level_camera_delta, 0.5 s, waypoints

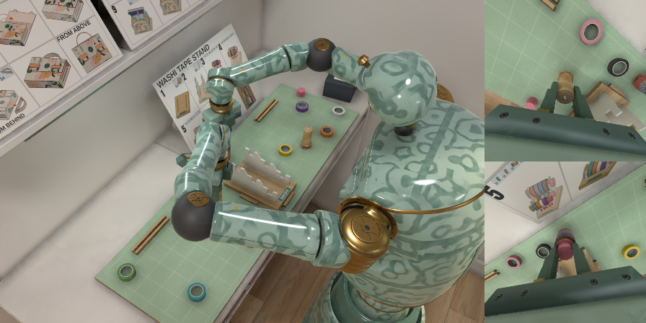R -56 933 975, 0 100 0, 77 0 63, 28. L -67 944 765, 0 100 -1, 20 1 98, 28. Base. Camera 1048, 0 73 68, 100 0 0

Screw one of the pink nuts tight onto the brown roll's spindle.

R501505500500583499472 L500500500500500500472 B500500500
